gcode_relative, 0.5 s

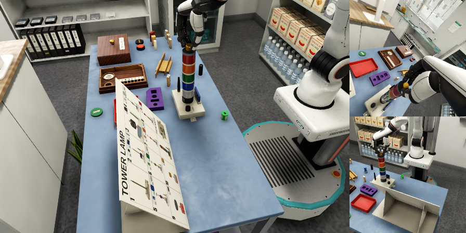R 630 -98 300, 1 -5 -100, 38 -92 5, 18, tips 21 47 176, 34 86 178, 9 86 178, -14 57 86, -30 57 77. Base. Camera 862 634 710, -16 -68 -71, -97 24 -2

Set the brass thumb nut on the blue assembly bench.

G91 G1 X-2.0 Y-1.0 Z-0.6 A0.4 B0.4 C37.3 S2.3
M100 (thumb) 0.9 2.4 -0.1
M100 (index) -0.4 -1.3 0.0
M100 (middle) 0.1 -2.2 -0.3
M100 (ring) -0.7 1.4 -3.5
M100 (little) -0.7 1.2 -3.1
